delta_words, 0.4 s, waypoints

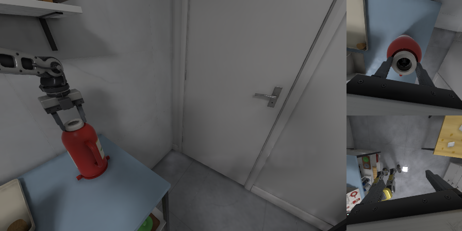R 466 35 92, 0 100 0, 96 0 -28, 110. L -391 290 424, 0 100 0, 64 0 77, 61. Base. Head 16 31. Camera 564, 0 52 86, 100 0 0

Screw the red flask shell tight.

R right 0 L down 6 cw 42 close 10
